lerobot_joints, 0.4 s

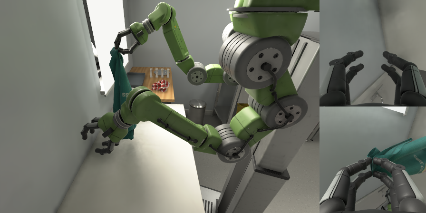R joints -12 -6 79 80 153 119 -46, 586 -33 559, 75 39 -53, -48 -23 -85, 0, tips 19 -8 144, 18 7 144, -18 7 144, -18 -8 145. L joints 21 -41 62 105 161 96 132, 497 312 325, 72 9 -68, -69 4 -72, 45, tips 18 31 147, 18 -30 147, -18 -30 147, -18 30 147. Torso joints 832. Base. Camera 158 609 711, 28 -80 -53, -94 -33 1
{"right_j1.pos": -11.6, "right_j2.pos": -6.0, "right_j3.pos": 79.4, "right_j4.pos": 80.0, "right_j5.pos": 153.5, "right_j6.pos": 118.7, "right_j7.pos": -46.4, "right_grip.pos": 0, "right_thumb_x.pos": 18.8, "right_thumb_y.pos": -7.9, "right_thumb_z.pos": 144.5, "right_index_x.pos": 18.4, "right_index_y.pos": 7.0, "right_index_z.pos": 144.3, "right_middle_x.pos": -18.4, "right_middle_y.pos": 7.2, "right_middle_z.pos": 144.2, "right_ring_x.pos": -18.4, "right_ring_y.pos": -8.2, "right_ring_z.pos": 144.7, "left_j1.pos": 20.9, "left_j2.pos": -40.9, "left_j3.pos": 61.7, "left_j4.pos": 105.3, "left_j5.pos": 160.7, "left_j6.pos": 96.2, "left_j7.pos": 132.2, "left_grip.pos": 35, "left_thumb_x.pos": 18.4, "left_thumb_y.pos": 30.5, "left_thumb_z.pos": 146.5, "left_index_x.pos": 18.4, "left_index_y.pos": -30.1, "left_index_z.pos": 146.9, "left_middle_x.pos": -18.4, "left_middle_y.pos": -30.3, "left_middle_z.pos": 146.9, "left_ring_x.pos": -18.4, "left_ring_y.pos": 30.3, "left_ring_z.pos": 146.8, "t1.pos": 831.8, "forward.pos": 0.0, "left.pos": 0.0, "turn_left.pos": 0.0}

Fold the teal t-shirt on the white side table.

{"right_j1.pos": -11.5, "right_j2.pos": -6.0, "right_j3.pos": 79.3, "right_j4.pos": 80.1, "right_j5.pos": 153.8, "right_j6.pos": 118.7, "right_j7.pos": -46.5, "right_grip.pos": 0, "right_thumb_x.pos": 18.9, "right_thumb_y.pos": 16.2, "right_thumb_z.pos": 129.4, "right_index_x.pos": 18.4, "right_index_y.pos": -27.5, "right_index_z.pos": 119.7, "right_middle_x.pos": -18.4, "right_middle_y.pos": -26.9, "right_middle_z.pos": 120.6, "right_ring_x.pos": -18.4, "right_ring_y.pos": 27.8, "right_ring_z.pos": 120.4, "left_j1.pos": 21.0, "left_j2.pos": -40.9, "left_j3.pos": 61.7, "left_j4.pos": 105.3, "left_j5.pos": 160.8, "left_j6.pos": 96.2, "left_j7.pos": 132.2, "left_grip.pos": 36, "left_thumb_x.pos": 18.4, "left_thumb_y.pos": 30.7, "left_thumb_z.pos": 146.5, "left_index_x.pos": 18.4, "left_index_y.pos": -30.4, "left_index_z.pos": 146.9, "left_middle_x.pos": -18.4, "left_middle_y.pos": -31.2, "left_middle_z.pos": 146.9, "left_ring_x.pos": -18.4, "left_ring_y.pos": 30.3, "left_ring_z.pos": 146.7, "t1.pos": 831.8, "forward.pos": 0.1, "left.pos": 0.1, "turn_left.pos": 0.0}
